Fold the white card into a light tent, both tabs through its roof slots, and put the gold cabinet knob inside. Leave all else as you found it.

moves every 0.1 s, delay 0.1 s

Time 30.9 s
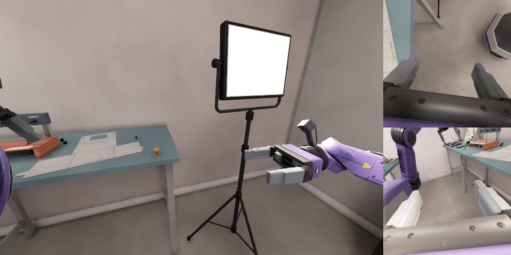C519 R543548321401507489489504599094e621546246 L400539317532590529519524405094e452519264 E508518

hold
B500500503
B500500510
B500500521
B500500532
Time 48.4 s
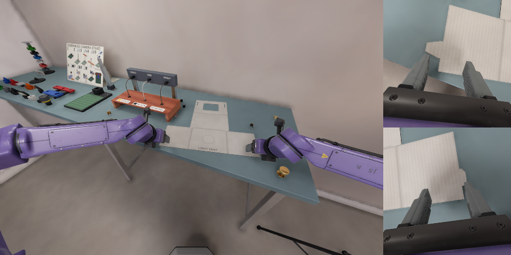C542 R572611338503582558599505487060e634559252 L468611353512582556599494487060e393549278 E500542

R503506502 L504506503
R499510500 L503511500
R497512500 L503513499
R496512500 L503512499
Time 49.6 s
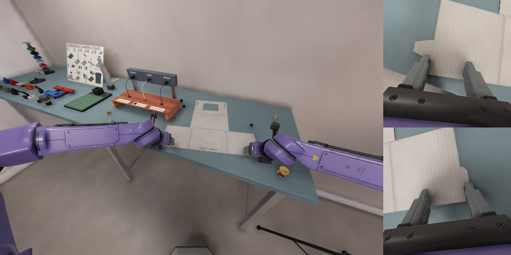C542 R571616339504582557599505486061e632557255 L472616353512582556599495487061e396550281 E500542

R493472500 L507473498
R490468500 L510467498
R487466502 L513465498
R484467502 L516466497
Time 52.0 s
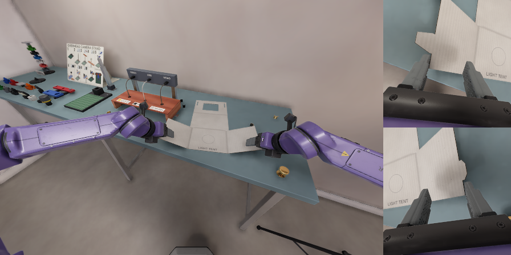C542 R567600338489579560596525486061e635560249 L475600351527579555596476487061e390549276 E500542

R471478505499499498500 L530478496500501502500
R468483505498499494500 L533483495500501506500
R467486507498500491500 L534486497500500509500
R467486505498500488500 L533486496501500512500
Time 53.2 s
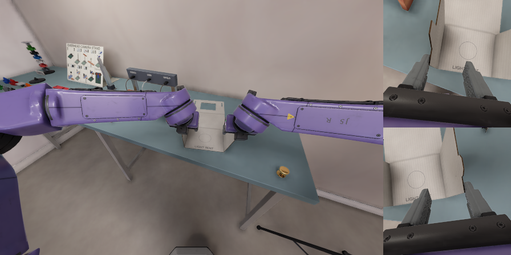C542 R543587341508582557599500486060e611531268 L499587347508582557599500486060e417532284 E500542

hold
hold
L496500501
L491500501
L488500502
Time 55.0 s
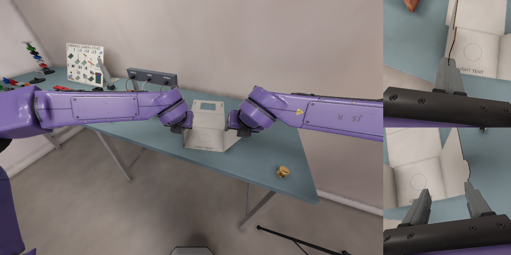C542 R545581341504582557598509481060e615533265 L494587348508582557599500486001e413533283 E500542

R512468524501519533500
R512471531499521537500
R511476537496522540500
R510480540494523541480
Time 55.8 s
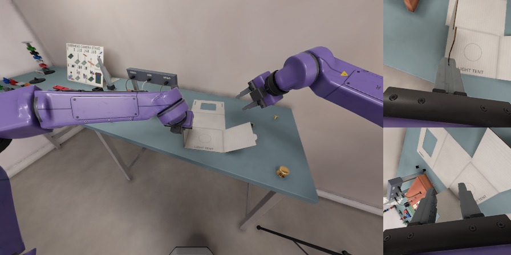C542 R552565364461572557536569437040e622547268 L494587348508582557599500486001e413533283 E500542

R507493537485518542500
R507496534482516541500 L500500500
R506499531479514540500 L500500498502500500500
R506501529477512540500 L501500494504499500500
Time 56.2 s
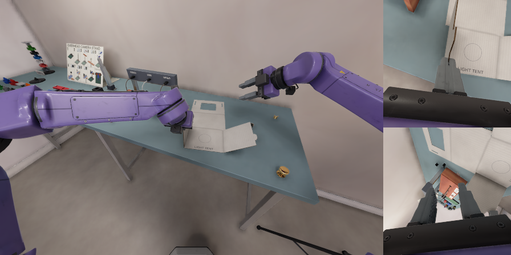C542 R554563377440559555487560421040e621553274 L494587348508582557599500486001e413533283 E500542

R505502527476511540500 L501499488509499501500
R506502526475510540500 L502499481513499501500
R506503525475510540500 L502500475517499502500
R505504524474508539500 L502501469519498502500
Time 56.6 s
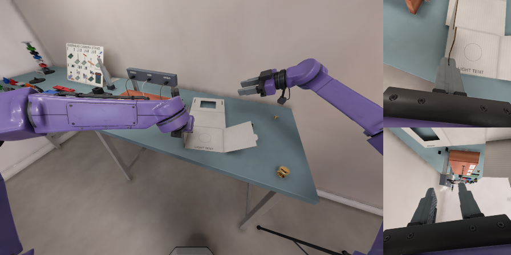C542 R556564386423541549455519413040e618560281 L495587343507575566599502487001e413530280 E500542

R503507522472506538500 L502504466520498502500
R501511519471503537500e484530522 L503505465521498502500
R499516516469500536500e481536521 L503507466520497502500
R497519513468497536500e478539523 L504507468519497502500
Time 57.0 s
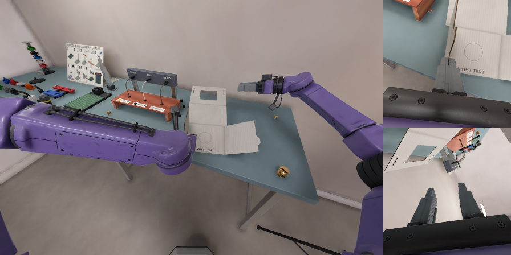C542 R557566394412519543453467418040e612569288 L496588332503556583599508491001e419523276 E500542

R496521511469496534500e474538521 L503507472517497502500
R496521510470495532500e472534518 L502507477514498502500
R496519508474495528500e473529516 L501505486509499501500
R497515507478496524500e477522512
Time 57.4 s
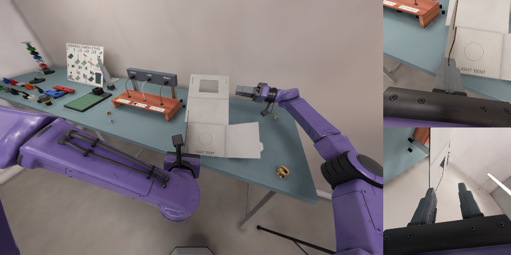C542 R555573398407497536479424438040e603582295 L497591322499538592599511497001e433517274 E500542

R497509504486497515500e484514508
R498504502e492506503
hold
L500499499
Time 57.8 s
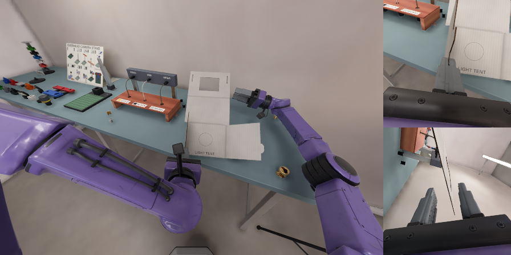C542 R555577399407487534495413451040e599585297 L497591321499536593599511497001e434517274 E500542

hold
hold
hold
R496500500 L500500501
R492500501 L500499502
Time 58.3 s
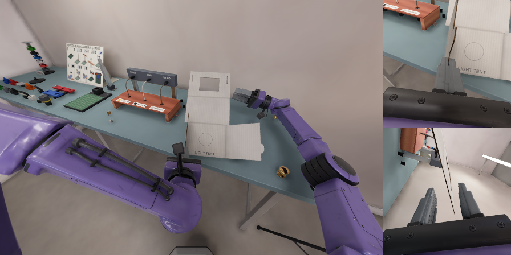C542 R555577399407487534495413451040e599585297 L497591321499537593599511497001e433517274 E500542

R484500502
R478500503 L500499501
R476500503
R478499502
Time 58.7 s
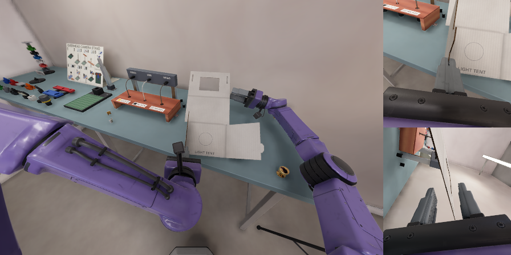C542 R549577400407487534495413451040e597585298 L497591322499537593599511497001e433517274 E500542

R486499501
R493499500500500500460
R498500500
hold
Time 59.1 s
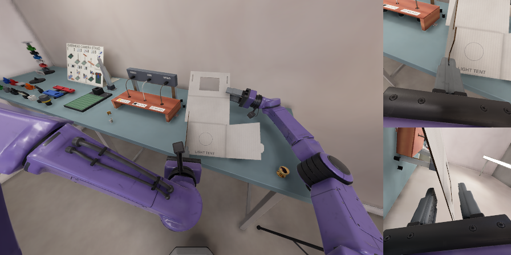C542 R544576400407487534495413451013e597586298 L497591322499537593599511497001e433517274 E500542

hold
R500499500
R500495497504501500500
R499489493509501499500
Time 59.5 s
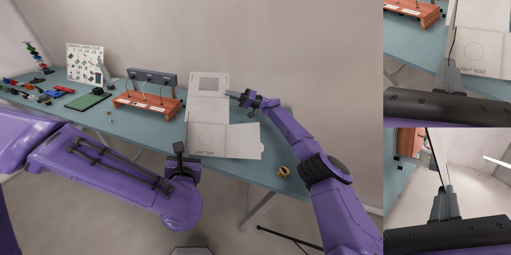C542 R544576400407486533495414450001e597586298 L497591322498537593599511497001e433517274 E500542

R498481486516500498500
R497474480522500498500 L500500501500500500500
R496472476527500497500 L500499503
R495472475530500497500 L499499507499500500500
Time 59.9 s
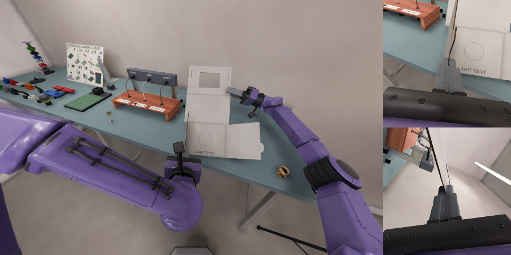C542 R544568394406481530492428431001e602587295 L497591322498537593599512497001e433517274 E500542

R495478478531500497500 L498497511496501499500
R495486482532500497500 L497496516493501499500
R494494486535499496500 L496495520490501498500
R494500488538499496500 L496495523488501498500
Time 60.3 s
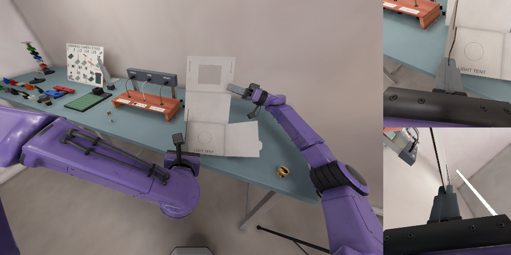C542 R542562387405475521490460409001e604589293 L496590327499544590599511495001e426520275 E500542

R495505488541500496500 L496494524487501498500
R496509487543500495500 L496494524486502498500
R496511486544501495500 L496494524486502498500
R495513484545501495500 L496495524486501498500
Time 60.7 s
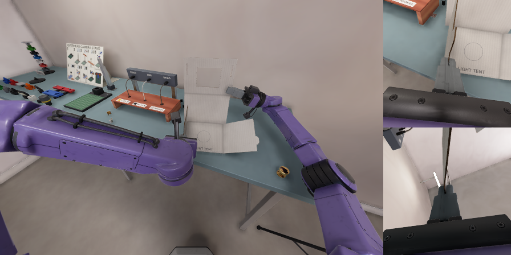C542 R541565383404472507490510401001e599590296 L495588335502559581599508492001e416525277 E500542

R494516484545501495500 L496497525486501498500
R494519484545500494500 L496497525486501498500
R495521485543500494500 L496498524486501498500
R496523487541500495500 L496499523487500498500
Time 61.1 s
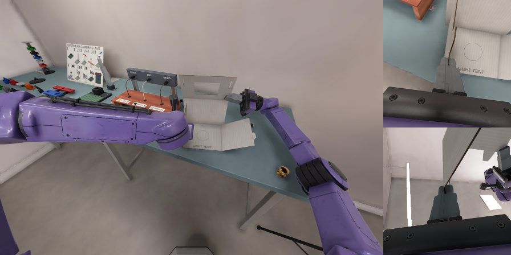C542 R539571377403478494492559420001e596590297 L493587344504572569599504490001e413529280 E500542

R497523492536500496500 L497500520488500498500
R498521496531500496500 L498501516489500498500
R499516499525501497500 L499501511
R499512500519501497500 L499502506496500499500
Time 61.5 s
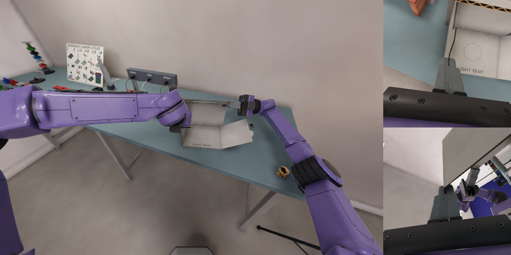C542 R538579375402485486495585448001e593589299 L492587350506581559599501490001e413532283 E500542

R500506500512501498500
hold
hold
hold
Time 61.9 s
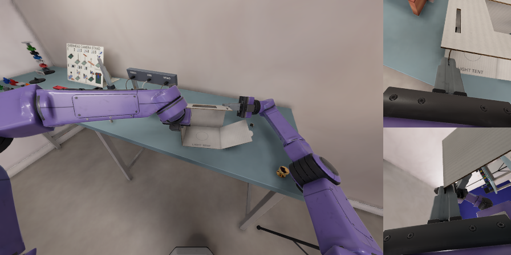C542 R538580375402488485495590458001e592589299 L492587351506582558599500489001e414533283 E500542

R499502501503500499500 L499501500
R499502501505500499500
R499503500509501499500
R500504500511501498500
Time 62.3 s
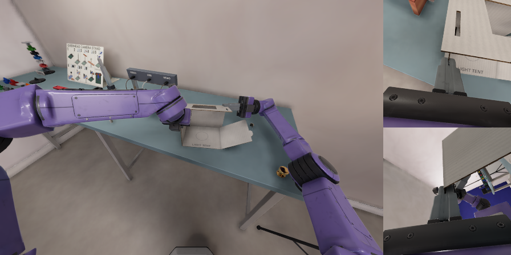C542 R538581375402489484496593462001e592588300 L492587351506582557599500490001e413533283 E500542

R500504500513501498500
R500505501514501498500
R500505500513500498500
R500504501511500498500
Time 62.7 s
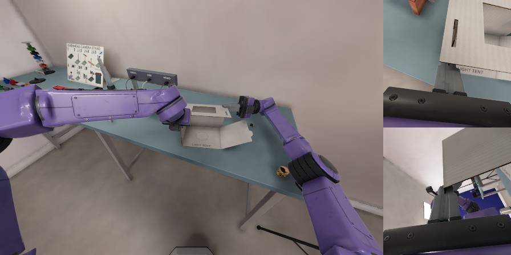C542 R538582375402494483497597478001e591587300 L492587351506582557599500490001e413533283 E500542

R500503501507501499500
L500501501500500500520
hold
hold
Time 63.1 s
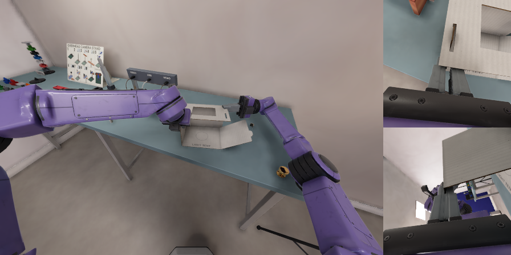C542 R538582375402495483498599484001e592587300 L492588351506582557599500490021e413533283 E500542

hold
L500499500
L499497496
L499493490
L499485484
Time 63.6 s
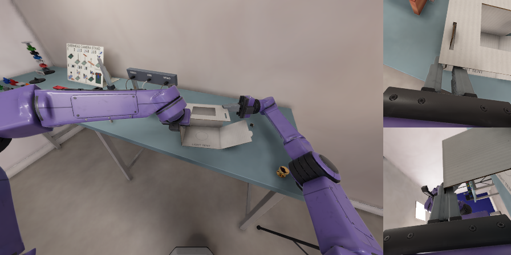C542 R538582375402495483498599484001e592587300 L491587350506582558599500490021e413532282 E500542

L501477482
L506468488
L513463498
L521467510
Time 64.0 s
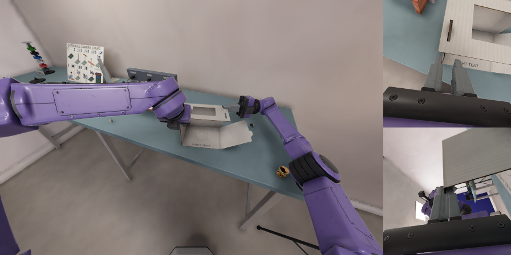C542 R538582375402495483498599484001e592587300 L493577345506581558599500490021e414529279 E500542

L528477518
L533490523
L534501523
L528508518
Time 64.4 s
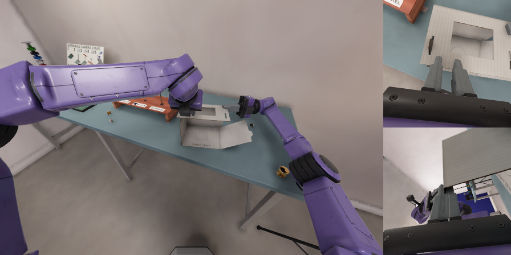C542 R538582375402495483498599484001e592587300 L504571352506582557599500490021e425527283 E500542

L519511512
L509511506
R500501500500500499519 L503510502
L501507500
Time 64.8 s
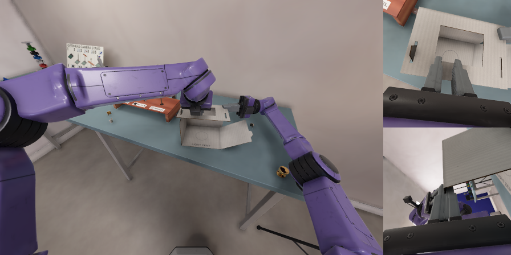C542 R538582375401495483498599484013e592587300 L508575355506582557599500490021e430529286 E500542

hold
hold
R501499499
R508500499500500499500
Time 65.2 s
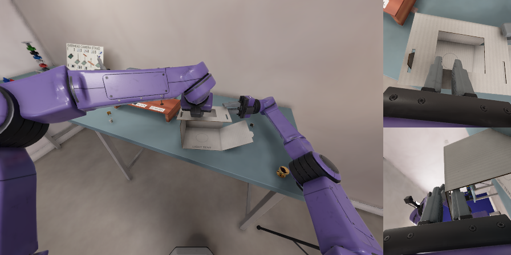C542 R538582375401496483499599484020e592587300 L509576355506582558599500490021e430529286 E500542

R518500498501501497500
R532502494503504493500 L500501500
R544504489505508487500
R553509482507512480500
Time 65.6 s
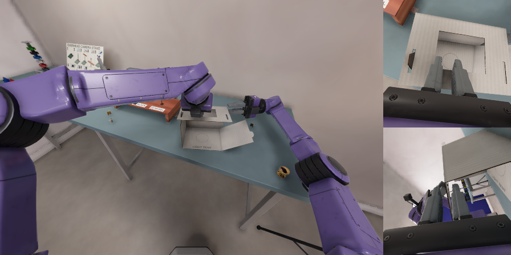C542 R547583373401504488505599487020e600587296 L509576355506582557599500490021e430529286 E500542

R558512477509515474480
R558515474511517470500
R556519474511519468500
R549528475512519466500
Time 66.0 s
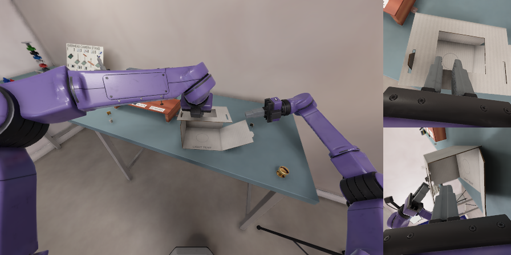C542 R567588365408537510536593494000e622584277 L509576355506582557599500490021e430529286 E500542

R540538475512520465500
R526545477511519467500
R512546480510516471500
R494540484508511479500
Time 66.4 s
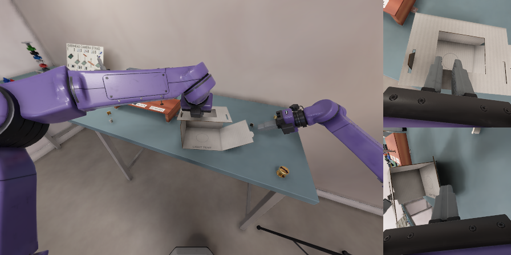C542 R579603358434566536569573493000e634580257 L509576355506582557599500490021e430529286 E500542

R481531488505507487500
R472521492
R468511495
R469494497500500499500e496506511
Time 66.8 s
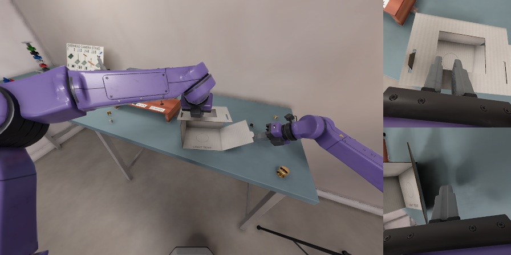C542 R571612354444571543576565492000e635580254 L509576355506582557599500490021e430529286 E500542

R470478499
R471465502
R468459503
R463460504
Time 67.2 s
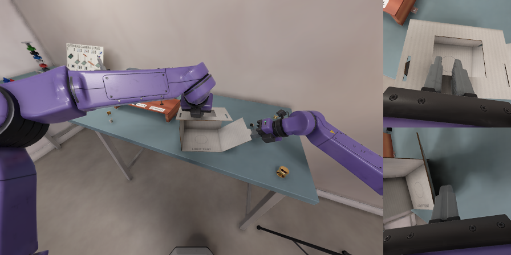C542 R560602354445571543576564492000e633581260 L509576355506582558599500490021e430529286 E500542

R459465504
R458473504
R461481504
R470488503
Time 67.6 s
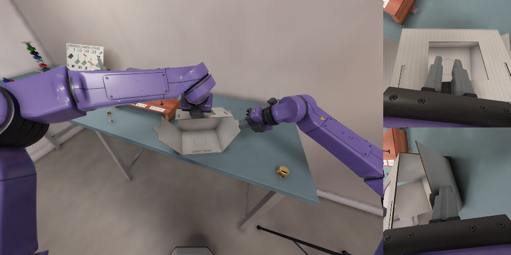C542 R546592355445571543576564492000e628579271 L509576355506582557599500490021e430529286 E500542

R479493502
R489497501
hold
hold
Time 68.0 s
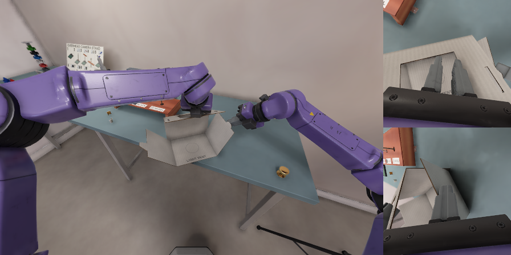C542 R541590356445571543576564492000e625579274 L509576355506582557599500490021e430529286 E500542

hold
R503501501499499501500
R507502503498499503500
R512503506497498505500
R517503508495496507500
